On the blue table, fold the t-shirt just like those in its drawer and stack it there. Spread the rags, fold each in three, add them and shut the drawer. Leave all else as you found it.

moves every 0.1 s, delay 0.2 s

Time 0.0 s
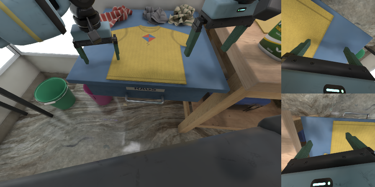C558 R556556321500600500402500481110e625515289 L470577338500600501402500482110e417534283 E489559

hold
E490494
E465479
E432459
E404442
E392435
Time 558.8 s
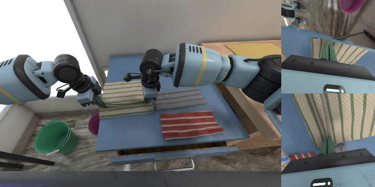C551 R514611325497600500489500599002e589549300 L462609320521598502490501599001e386554277 E500552

hold
R501500497500500500511 L500500497500500501511
R501500495500500500525 L501500494500500501526
R501500493 L501500492
R501500492500500500521e502495500 L501499492500500500522
R501499491e502494500 L501498492
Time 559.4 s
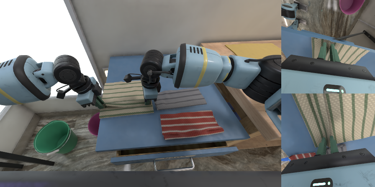C551 R515611324496600500490500599021e589549300 L462609319520598502490500599020e386554277 E500552

R501495492e504498499 L501495492
R500484493e502492500 L501485493
R500475495e502487500 L501475495e497486500
R500481497 L500481498
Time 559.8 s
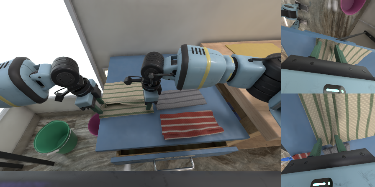C551 R515610320497600500490500599042e591546299 L463608315520598502490500599042e384553276 E500552

R500493499 L500493499
L500500500
hold
hold
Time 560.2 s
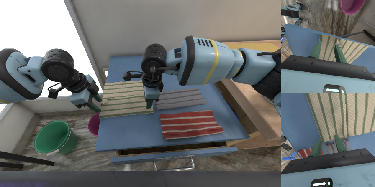C551 R515604319497600500490500599042e591544299 L463602314520598502490500599042e384550276 E500552

hold
R501500502 L506503502500497501493
R502499505500500499497 L512507505500494503481
R503499508500500498500 L516509507499491506500
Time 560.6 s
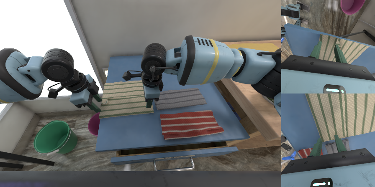C551 R515604319497600500490500599042e591544299 L463602314520598502489500599042e384550276 E500552

R503499510500500498500 L517510507498488508491
R503499510 L513511506498488508500
R502499510500500499500 L508511504499489507500
R501499510 L503510504499491506500
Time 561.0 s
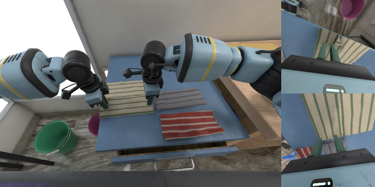C551 R516603323499600499490500599039e590543300 L470606317511599502475501597014e392551283 E500552

R499500509500500499497 L500509506498494505500
R499500509 L498507508498496504500
R499500509 L496505509499496503500
R499500509 L494502508
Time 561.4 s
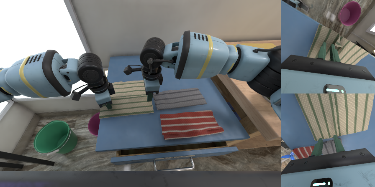C551 R517603327500600499490501599036e588543300 L471610320502600500463500593014e399553288 E500552

R498500509 L493500507
R498500508 L490500508500500500500
R498500508 L489500508
R498501509 L488500507
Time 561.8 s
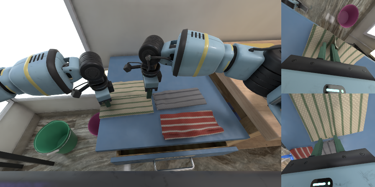C551 R516603331500600499490501599036e587543300 L468610323500600500461500592014e399553288 E500552

R498501509 L488500508
R498500509 L488500509
R498500510 L488500509e496495498
R497501512 L490500511
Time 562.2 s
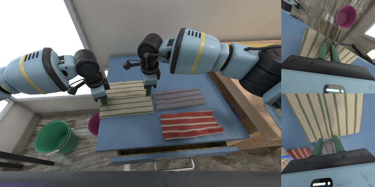C551 R515603334500600499490501599036e584544301 L463611326500600500461500592014e397553287 E500552

R497501513 L492499512500501500507
R497502516 L495496515500505500500
R496503519 L496492517500508500507
R496504521 L498488518500509500500
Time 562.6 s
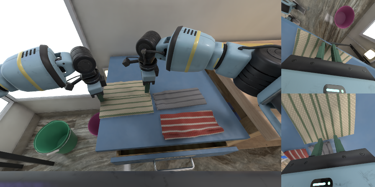C551 R514603341500600499490501599036e580544302 L459610332500600500464500593021e396551287 E500552

R495504522 L500488519500509500503
R496505521 L501492520501509500500
R497505519 L502496520501508500500
R498506517 L504499520500506500500
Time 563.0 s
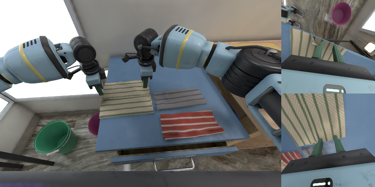C551 R512605350500600499490501599036e572545302 L459605340500600500477500597031e400549290 E500552

R497506516 L507501520500505500503
R498507515 L509503520500505501500
R498507513 L509505520500505500500
R499506509 L508505516501504500500
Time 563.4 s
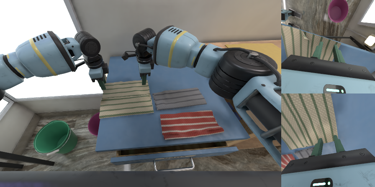C551 R511608357500600499490501599036e564547302 L461606349500600499485501599034e408549294 E500552

R499504506 L506504511501503500500
R500502503 L504502506
hold
hold
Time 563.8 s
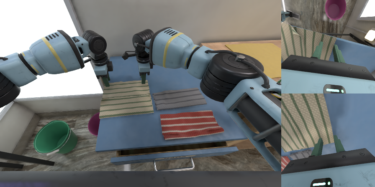C551 R511610360500600499490501599036e560548301 L464607354500600499490501599034e413550296 E500552

hold
R502502499 L499503500
R503505497 L500506500
R503507497 L500508500e500499500
R502507499 L500508499e501500501
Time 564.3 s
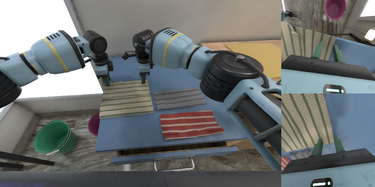C551 R511610359500600499490501599036e561549301 L464608354500600500490500599034e413551296 E500552

R501507500 L500507500
R500506500 L500506500
R500504500 L500504500
R500502500 L500502500
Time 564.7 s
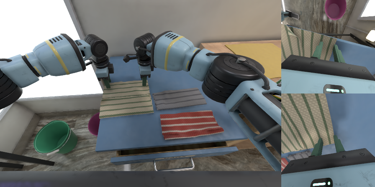C551 R512613359500600499490501599036e562550301 L464611354500600500490500599034e413551296 E500552

L500501500
R500502500
hold
hold
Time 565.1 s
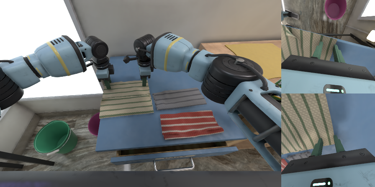C551 R512614359500600499490501599036e562550301 L464612354500600500490500599034e414552296 E500552

R500503500 L500501500
L500503500
L500504500
R500504500 L500504501
L500505500
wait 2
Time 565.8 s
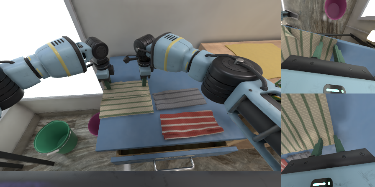C551 R512614359500600500490500599036e561550302 L464613354500600500490500599033e414552296 E500552

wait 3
R500505499500500500490 L500505500499500500492
R500504498500500500490 L500505498
R501504497499500500490 L500504497499500500490
R501504497 L500505496499500500495
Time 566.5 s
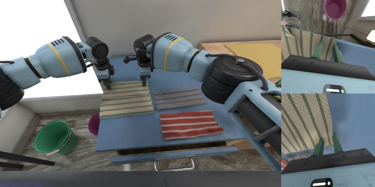C551 R512614359500600500490500599026e562550302 L464613354500600500490500599027e414552296 E500552

R500504496500500500490 L500505496499500500490
R500504496 L500505495
R501504496499500500493 L500505495500500500495
R501505496499500500500 L500505495
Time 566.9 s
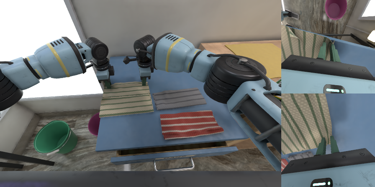C551 R512614358500600500490500599015e563550302 L464613353500600500490500599014e413552296 E500552

R501504496500500500495 L499505496499500500495
R501505495 L499505496
R501505497 L499505497
hold
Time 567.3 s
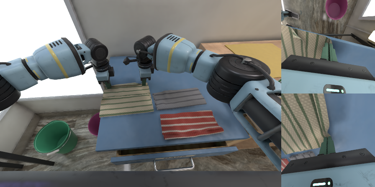C551 R512614356500600500489500599002e566550302 L464613351501600500490500599002e411552295 E500552

hold
R501504499
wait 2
R501499499499500499500 L499500498499500501500
R501492498 L499494497
R501485497 L500485496
